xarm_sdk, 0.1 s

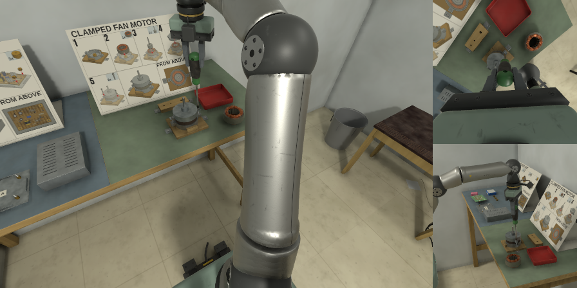R 571 -129 232, 1 0 -100, -64 -77 -1, 32. Base. Camera 1 112 539, 59 -33 -74, -48 -88 0
arm.set_servo_cartesian([570.8, -129.2, 232.0, -179.6, -0.3, -39.8])
arm.set_gripper_position(248)
base.move(0.0, 0.0, 0.0)

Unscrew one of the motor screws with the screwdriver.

arm.set_servo_cartesian([571.7, -129.7, 236.0, -179.7, 0.2, -41.8])
arm.set_gripper_position(187)
base.move(0.2, 0.0, 0.0)
